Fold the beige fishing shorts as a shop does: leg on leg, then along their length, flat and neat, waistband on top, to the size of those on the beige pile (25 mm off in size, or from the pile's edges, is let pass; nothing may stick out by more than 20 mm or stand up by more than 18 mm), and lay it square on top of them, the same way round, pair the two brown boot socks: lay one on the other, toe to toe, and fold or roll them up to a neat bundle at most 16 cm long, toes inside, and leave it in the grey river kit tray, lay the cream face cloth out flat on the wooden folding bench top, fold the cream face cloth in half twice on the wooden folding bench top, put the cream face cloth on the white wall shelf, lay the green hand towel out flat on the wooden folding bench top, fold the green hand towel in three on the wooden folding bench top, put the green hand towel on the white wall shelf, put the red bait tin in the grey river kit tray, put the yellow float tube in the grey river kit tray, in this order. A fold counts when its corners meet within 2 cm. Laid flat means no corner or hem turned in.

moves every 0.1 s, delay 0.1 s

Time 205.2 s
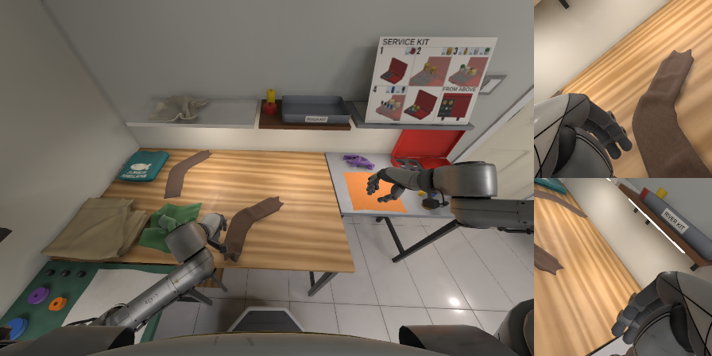C548 R594622341495600508450491586020t516532634i525568635m506569636r489570631e651527255 L454657324500600499491499400040t514478634i525421635m507421635r489421631e391633240 E500548

L467484540e480483527
L468489538501498500500e483484522
L469493536501497500500
L468495536501497500500
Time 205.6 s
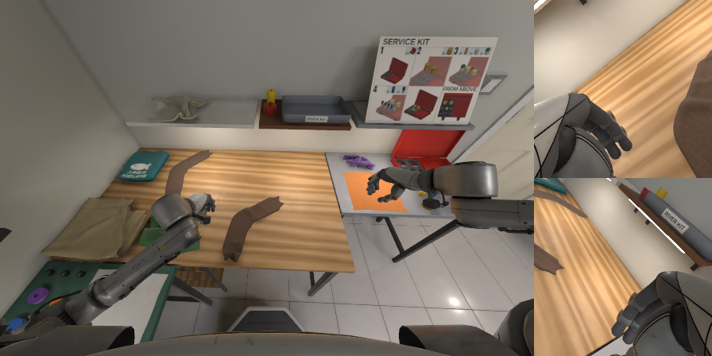C548 R594622341496600508450491586020t516532634i525568635m506569636r489570631e651527255 L441651341500600499493499400040t514478634i525421635m507421635r489421631e383626252 E500548

L467496537501496500500
L467497538501496500500
L466497538501496500500
L465497537501496500500
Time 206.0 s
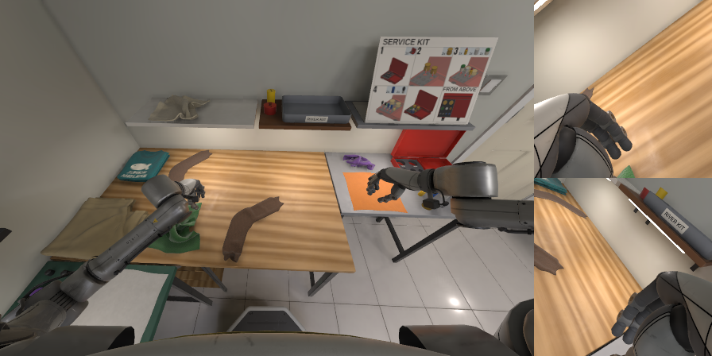C548 R594622341496600508450491586020t516532634i525568635m506569636r489570631e651527255 L428650357500600499498499400040t514478634i525421635m507421635r489421631e379621259 E500548

L465497534501496500500
L465498529501496501500
L465498524501496501500
L465499518501497500500
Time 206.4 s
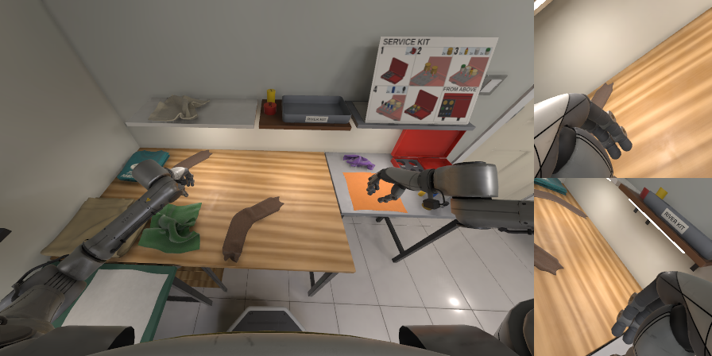C548 R594622341496600508450491586020t516532634i525568635m506569636r489570631e651527254 L411649372500600499504499400040t514477634i525421635m507421635r489421631e376614268 E500548

L465501513502496500500
L465504510503496501500
L466507508503496501500
L466509506503496501500
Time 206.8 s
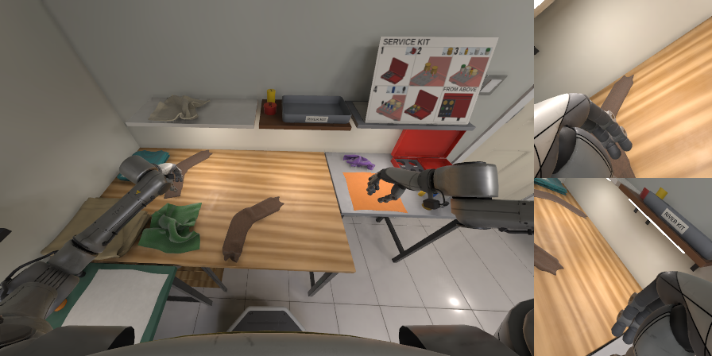C548 R594622341496600508450491586020t516532634i525568635m506569636r489570631e651527254 L398650378500600501508501400040t514477634i525421635m507421635r489421631e374612268 E500548

L467511505503496500500
L472510503502497500500
L480507501502498501500
L490503500
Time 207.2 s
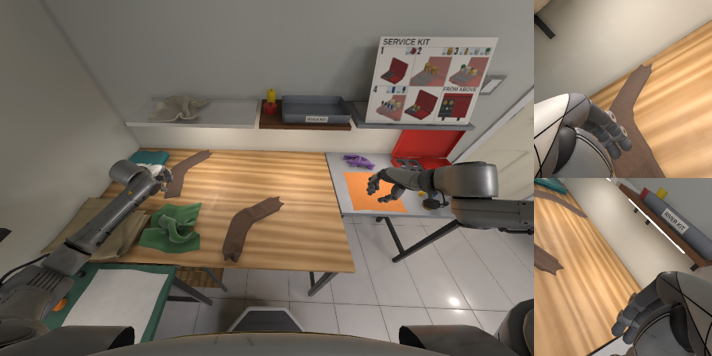C548 R594622341496600508450491586020t516532634i525568635m506569636r489570631e651527254 L386655380500600504513504401040t514477634i525421635m507421635r489421631e372611266 E500548

hold
L499499499
hold
L499500500500499500500
L498505503
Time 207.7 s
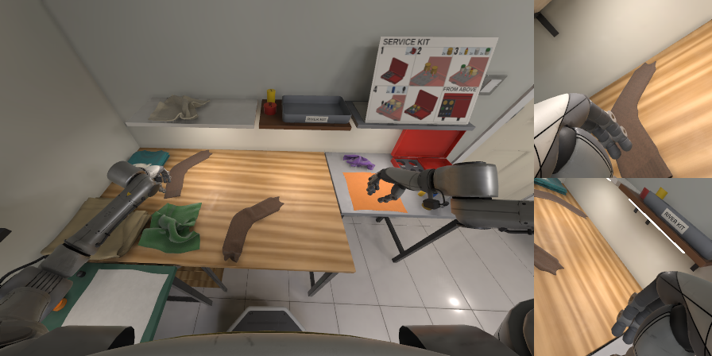C548 R594622341496600508450491586020t516532634i525568635m506569636r489570631e651527254 L384656380499600505514505401040t514478634i525421635m507421635r489421631e372612265 E500548

L495511507499499500500
L492517512498499499500
L490521515498499499500
L491522514498498500500
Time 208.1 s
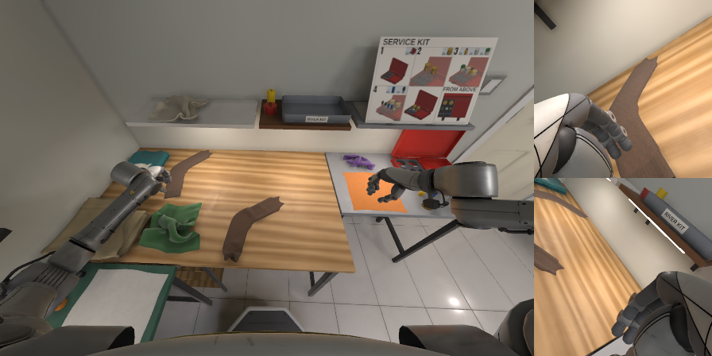C548 R594622341496600508450491586020t516532634i525568635m506569636r489570631e651527255 L382660383500600503515503401040t514477634i525421635m507421635r489421631e374612269 E500548

L492520511498498500500
R500499498 L496518507
L498517502
L499515501
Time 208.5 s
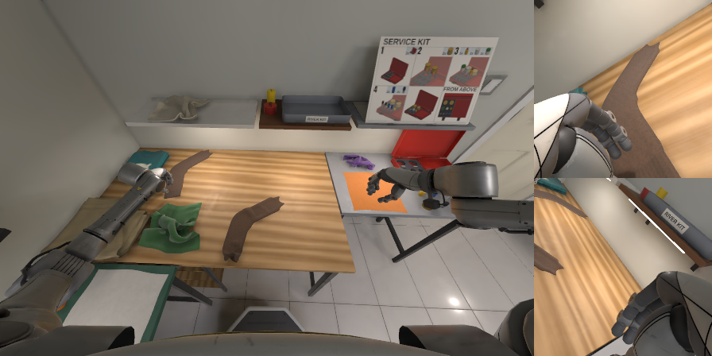C548 R594622341496600508450491586020t516532634i525568635m506569636r489570631e651527254 L379669388501600500517500402040t514477634i525421635m507421635r489421631e379613275 E500548

L499514500
L500513500
L500512500
L500508500
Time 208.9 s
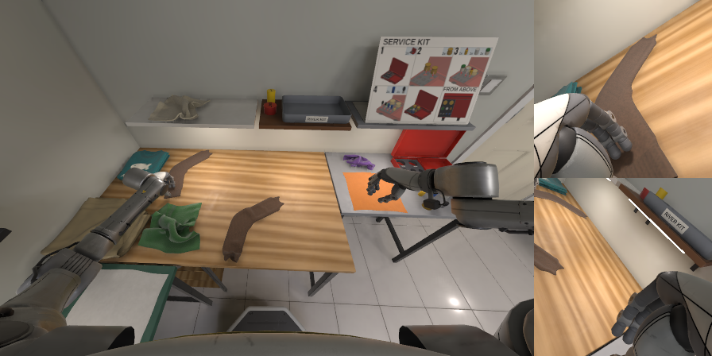C548 R594622341496600508450491586020t516532634i525568635m506569636r489570631e651527254 L378676389500600500517500401040t514477634i525421635m507421635r489421631e381615276 E500548

L500505499
hold
L500501498499499500500
hold
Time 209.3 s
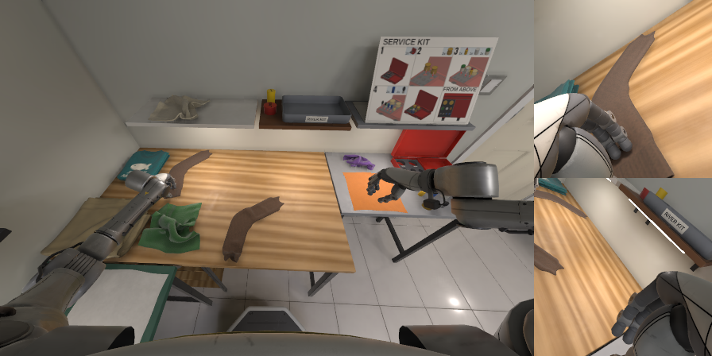C548 R594622341496600508450491586020t516532634i525568635m506569636r489570631e651527254 L378678389500600501517501401040t514478634i525421635m506421635r489421631e382616277 E500548

L499501499500500500500
hold
hold
Lt500499500i500501500m500501500r500502500
Lt501496500i500505500m500505500r500505500
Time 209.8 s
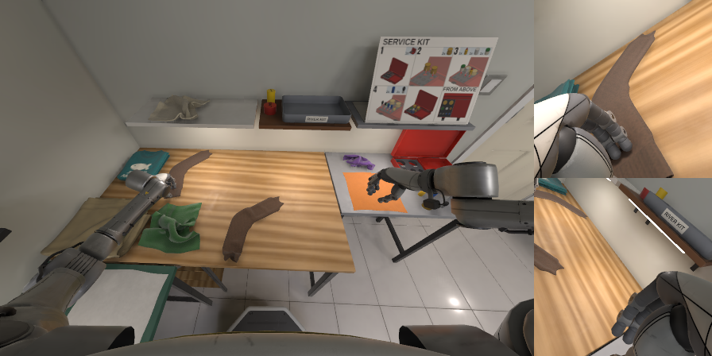C548 R594622341495600508450491586020t516532634i525568635m506569636r489570631e651527254 L378678389500600500518500402040t514477634i525421635m506422635r489421631e382616277 E500548

hold
Lt501496500i500505500m500505500r500505500
Lt501497500i500505500m500505500r500505500
Lt501497500i500505500r500505500
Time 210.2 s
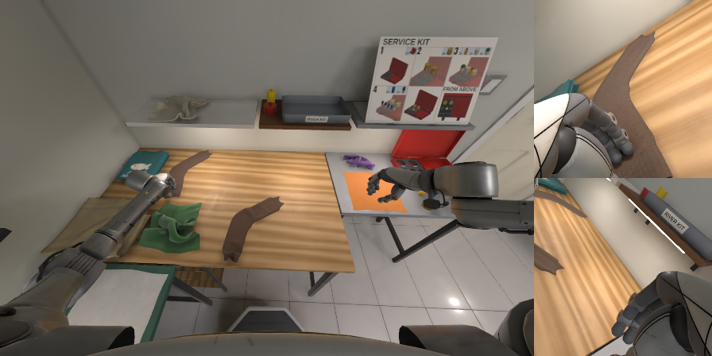C548 R594622341496600508450491586020t516532634i525568635m506569636r489570631e651527254 L378678389500600500518500402031t515474634i525427635m506427635r489427631e382616277 E500548

Lt501497500i500505500m500505500r500505500
Lt501496500i500505500m500505500r500505500
Li500505500m500505500r500505500
Lt501496500i500505500m500505500r500505500
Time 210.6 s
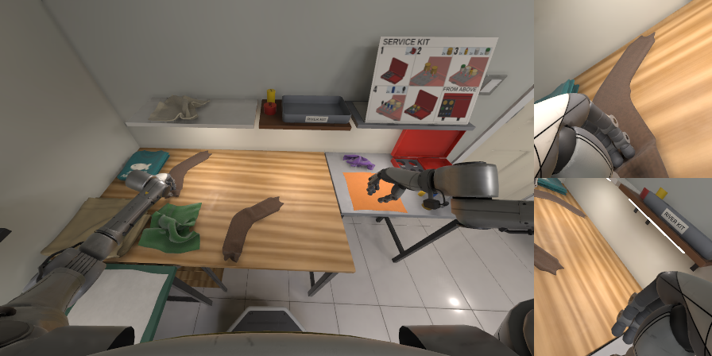C548 R594622341496600508450491586020t516532634i525568635m506569636r489570631e651527254 L378678389500600500518500402021t515470634i525433635m506433635r489433631e382616277 E500548

Lt501496500i500505500m500505500r500505500
Lt501496500i500505500m500505500r500505500
Lt501496500i500505500m500505500r500505500
Lt501496500i500506500m500505500r500505500
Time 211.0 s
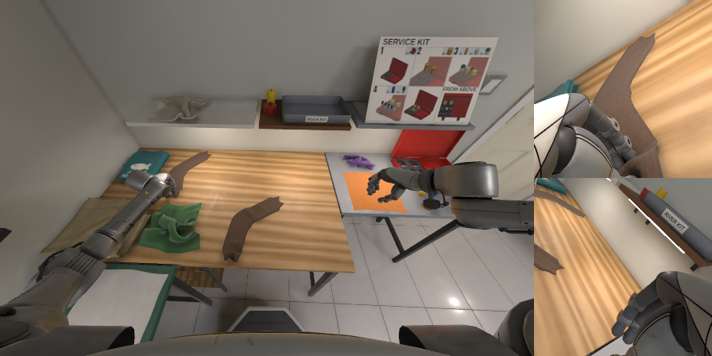C548 R594622341496600508450491586020t516532634i525568635m506569636r489570631e651527254 L378678389500600500518500402011t516466634i525439636m506439635r489439631e382616277 E500548

Lt501496500i500506500m500505500r500505500
Lt501496500i500506499m500505500r500505500
Lt501496500i500506499m500505500r500505500
Lt501495500m500505500r500504500
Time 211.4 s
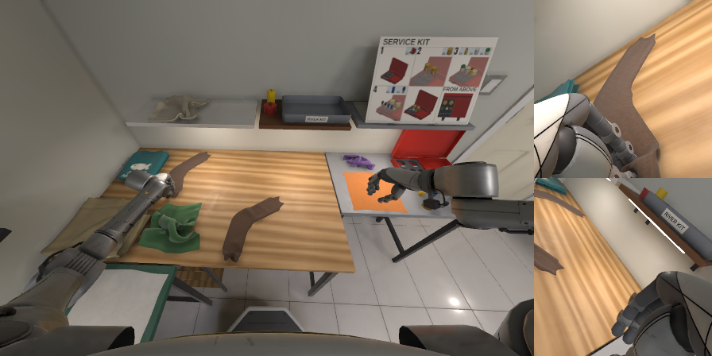C548 R594622341496600508450491586020t516532634i525568635m506569636r489570631e651527254 L378678389500600500518500402002t516463634i525445635m507445636r489446632e382616277 E500548

Lt501494500
Lt501496499i499501499m500501499
Lt502480493i497510496m499507497
Lt505464484i494518491m499512494
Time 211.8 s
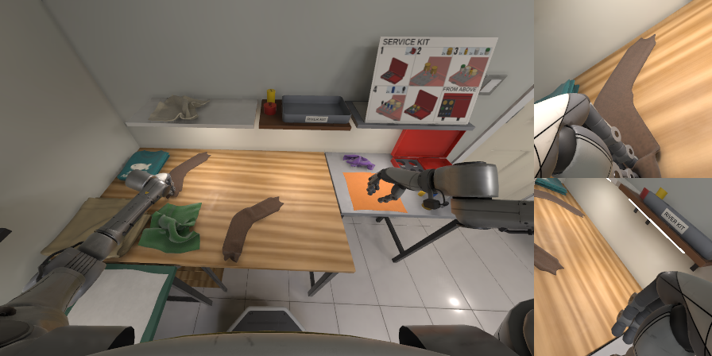C548 R594622341495600508450491586020t516532634i525568635m506569636r489570631e651527254 L378678389500600500518500402000t516463635i525448635m507447636r489449632e382616277 E500548

Lt507453475i493524487m498515492
Lt507454475
Lt507454475i492523487
Lt507454475
Lt507454475
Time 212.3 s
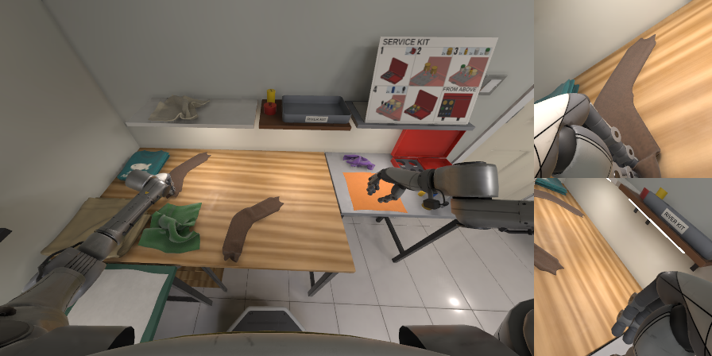C548 R594622341495600508450491586020t516532634i525568635m506569636r489570631e651527255 L378678389500600500518500402000t517461635i525449635m508447636r489449632e382616277 E500548

Lt507454475
Lt507454474
Lt507454474
Lt507454474
Lt507454474
Lt507454474
Lt507454474
Lt507454474
Lt507454474
Lt507454474
Lt507454474
Lt507454474
Lt507454474
Lt507454474
Lt507454474
Lt507454474
Lt507454474
Lt507454474
Lt507454474
Lt507454474
Lt507454474
Lt507454474
Lt507454474
Lt507454474
L500498500t507454474
L500494501501500500500t507454474e496497501
L501487502502501500500t507454474e494495500
L502480503503501501500t507454474
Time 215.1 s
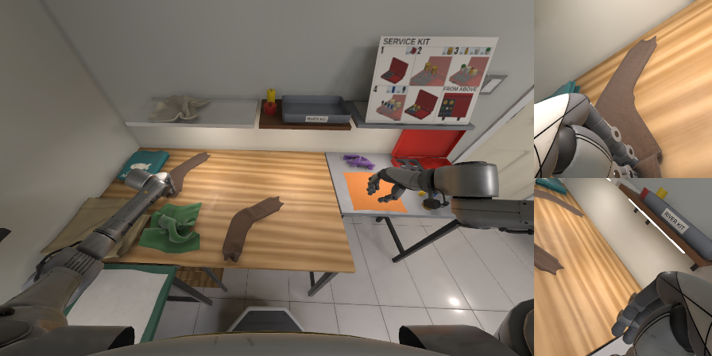C548 R594622341496600508450491586020t516532634i525568635m506569636r489570631e651526254 L379676390500600501518501402000t517460635i525449635m508447636r489449632e382615277 E500548

L502477503504501501500t507454474
L502478503504502500500t507454474
L503478503503502500500t507454474
L505479503503502500500t507454474
